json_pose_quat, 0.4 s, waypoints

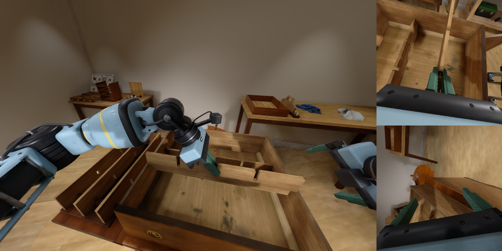R 509 -299 1070, 67 -1 -74, -67 -45 -60, 110. L 463 -2 1058, 0 -61 -79, -100 1 0, 9. Base. Head 13 30. Camera 197 20 1350, 85 19 -50, 22 -98 0
{"right": {"position": [0.509, -0.299, 1.070], "rotation": [0.186, -0.794, 0.493, -0.305], "gripper": 0.110}, "left": {"position": [0.463, -0.002, 1.058], "rotation": [0.230, 0.666, -0.672, 0.228], "gripper": 0.009}, "base": [0.000, 0.000, 0.000], "head": [0.219, 0.520]}

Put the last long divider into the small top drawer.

{"left": {"position": [0.463, -0.003, 1.011], "gripper": 0.000}}
